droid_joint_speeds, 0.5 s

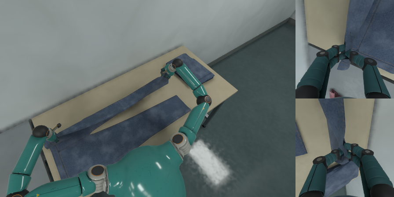R joints 94 84 -40 81 87 -84 9, 649 -406 195, 46 10 -88, 86 19 47, 0, tips 0 -9 145, 12 5 147, -12 5 147. L joints 89 121 -54 118 -80 72 -127, 455 452 158, 33 8 -94, -85 -40 -33, 0, tips 0 8 143, 12 -4 146, -12 -3 146. Torso joints 365. Base. Camera -125 80 1195, 51 -23 -83, -38 -93 3

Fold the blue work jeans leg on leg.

[-0.06, 0.26, 0.01, 0.24, 0.16, 0.11, 0.05, 1.00, 0.000, 0.000, 0.000, 0.000, 0.000, 0.000, 0.000, 0.000, 0.000, 0.17, 0.28, -0.09, 0.26, 0.06, -0.10, -0.04, 1.00, 0.000, 0.000, 0.000, 0.000, 0.000, 0.000, 0.000, 0.000, 0.000, -0.002, 0.000, 0.000, 0.000]
